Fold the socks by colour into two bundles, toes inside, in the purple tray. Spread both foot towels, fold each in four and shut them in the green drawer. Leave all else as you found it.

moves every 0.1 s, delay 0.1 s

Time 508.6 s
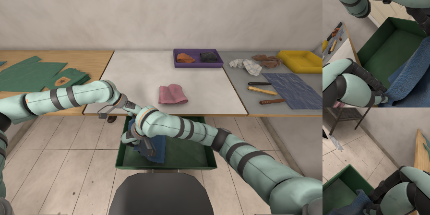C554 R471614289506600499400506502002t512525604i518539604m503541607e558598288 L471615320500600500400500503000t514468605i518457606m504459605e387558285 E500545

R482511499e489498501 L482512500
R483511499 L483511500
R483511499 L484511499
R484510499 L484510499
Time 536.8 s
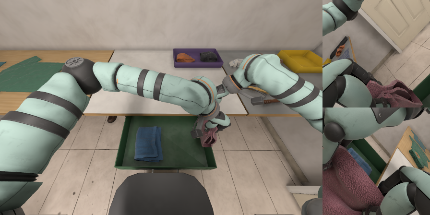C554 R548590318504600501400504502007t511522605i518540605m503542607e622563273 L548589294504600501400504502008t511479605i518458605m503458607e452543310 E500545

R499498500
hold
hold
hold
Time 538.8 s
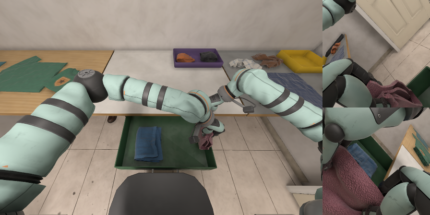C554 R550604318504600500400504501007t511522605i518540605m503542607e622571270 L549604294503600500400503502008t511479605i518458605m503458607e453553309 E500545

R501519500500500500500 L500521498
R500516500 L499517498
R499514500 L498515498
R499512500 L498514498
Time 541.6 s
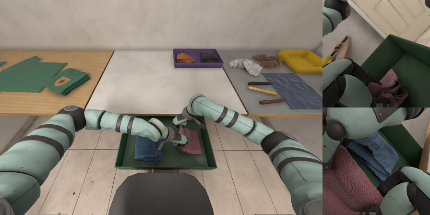C554 R526636318521598499402521501007t511521605i518539605m503541606e600591280 L526636294520598499402520502008t511478605i518458606m503457608e424580299 E500545

R491509501500500498500 L490511499500500498500i497528482
R491509500501500497500 L490511499499500498500
R492509500500500497500 L491511499500500497500
R493508500500500498500 L492510498
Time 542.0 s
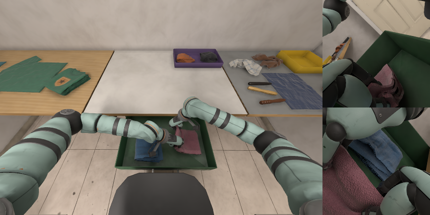C554 R523641318524597499403524501007t511521605i518539604m503541606e596593281 L522641294524597499403524502008t511478605i518457606m503457608e420583297 E500545

R494507500500500498500 L493508499500499499500
L495504499
R499500501 L497502498500500499500
Rt507546475 L499500498
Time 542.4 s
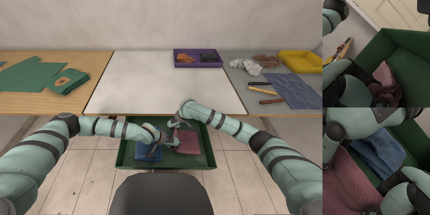C554 R521643318525597499403525501007t511521605i518539604m503541606e594594282 L521643294525597500403525501008t511478605i518457606m503457608e418584295 E500545

R500499500
hold
hold
R499499500501500499500t506542480i496478487m502487492 L498501499t507457478i497524486m502515490
R498501500t503522493i499499498m500505499 L497503499t504478493i500503498m500496498
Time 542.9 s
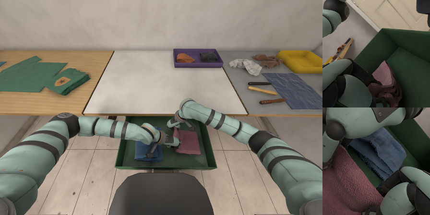C554 R521644318526597499403526501007t511521605i518539605m503541606e593594282 L521643294526597500403526501008t511478605i518457606m503457608e418584295 E500545

R497502500500500499500t501493500i501525502m500524501 L496503498499500499500t502508500i500477501m500479499
R496502500t501482499i501532501m500532499 L495503498t502520499i500472500m501472498
R495501499500500499500t501477500i499529499m502529498 L495502499500500499500t502524499i499474498m502475497
R496500499i499521497m501518497 L496501500t501519498i499481497m501482497
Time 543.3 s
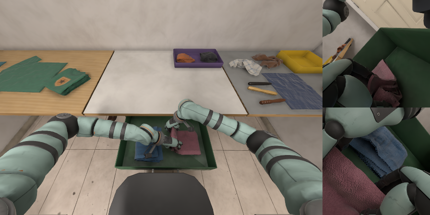C554 R519645318527596499404527501047t513509605i519567606m503570606e592595283 L519645294527596499404527501047t513491605i518432606m503431606e416584295 E500545

R497499499t500494500i499509499m501506499 L496500500t500507499i500492499m500493499
R497499499i500503500 L497499499t500501500
R496499499 L497498498500500501500t500498501
R496498499500500501500t500501500e496504499 L496498499i500501500
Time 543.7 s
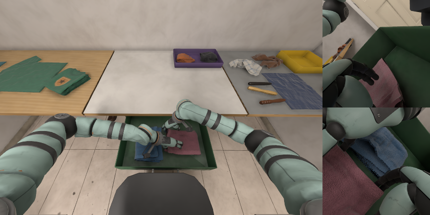C554 R518645319527596499404527501061t513502605i518576605m504576605e590595283 L517645294526596499404526501062t513498604i518424605m503424605e415584295 E500545

R496498499500500502500 L496499499500500502500
R496498499500500502500 L497499499
R497498499500500502500 L497498499500500502500
R497499499500500502500 L496498499500500502500
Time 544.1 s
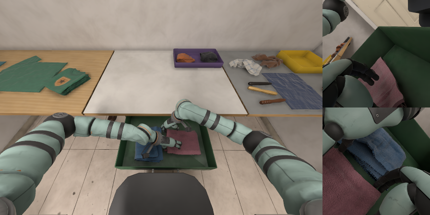C554 R516645318524597499403524501061t513503605i518576605m504576605e590596282 L516645294524597499403524501060t513497605i518425605m503424605e415582295 E500545

R497499499500500502500 L496499499500500502500
R497498499500500502500 L497499499500500503500
R497498499500500503500 L497498499
R497498499 L498498499501500502500
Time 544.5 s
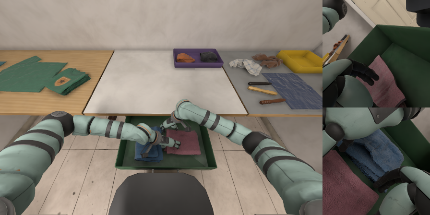C554 R515645318521598499402521501061t513503605i518576605m504576605e589597282 L514645294521598499402521501060t513497605i518424605m503424605e414581295 E500545

R497498499501500502500 L498498499501500502500
R497498499501500502500 L497498499500500502500
R498499499500500502500 L497498499500500502500
R498499499
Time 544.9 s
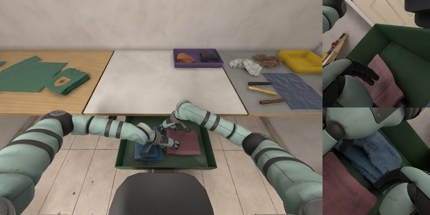C554 R514645318518598499402518501061t513503605i518576605m504576605e589598281 L513645294518598499402518501060t513497605i518424605m503424605e414580296 E500545

L499499499500500501500
hold
hold
hold
R503489498500500502500 L497490499500500501500
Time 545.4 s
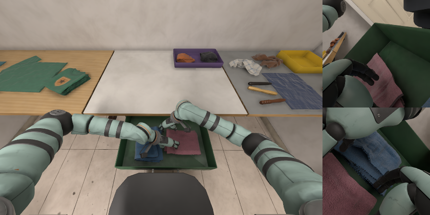C554 R513645318518598499402518501061t513503605i518576605m504576605e589598281 L513645294517599499401517501060t513497605i518424605m503424605e414580296 E500545

R505479496500500504500 L493481499500500502500
R507475495500500505500 L490478498500500502500
R509474495500500505500 L488478498500500502500
R513475495500501505500 L486479499
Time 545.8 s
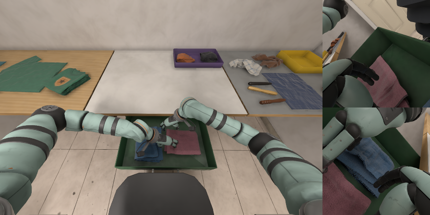C554 R516635317511599499401511502061t513503605i518576605m504576605e596594280 L508636294514599499401514501060t513497605i518424605m503424605e410573297 E500545

R517476494500503505500 L484480500500499500500
R522476494500505505500 L482482501500497500500
R526476494500507505500e526492482 L480482502500496499500
R529477494500509505500 L478483502500496499500
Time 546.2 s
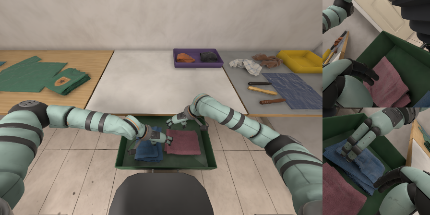C554 R525625314503600500400503509061t513503605i518576605m504576605e607591274 L500628295515599500401515497060t513497605i518424605m503424605e401566295 E500545

R531478494500510505500 L478484502500496499500
R531479494501510505500 L479485503500496499500
R529480494501510505500 L480486503500496499500
R525482495501508504500 L482487503500496499500
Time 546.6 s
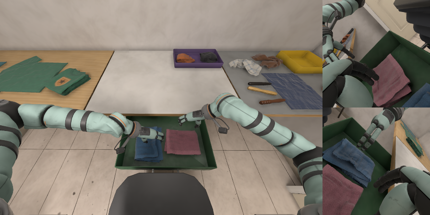C554 R539616312495600501403495524061t513503605i518576605m504576605e619584263 L491622296516599501402516491060t513497605i518424605m503424605e392559290 E500545

R521485495500507503500 L484489502500496499500
R512491497500504502500 L491493501
hold
R500499500
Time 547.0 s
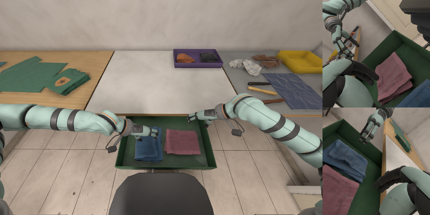C554 R544612311491600502405491530061t513503605i518576605m504576605e624581257 L487619298517599501402517488060t513497605i518424605m503424605e388556287 E500545

L500499499
hold
B498500500
B495500500
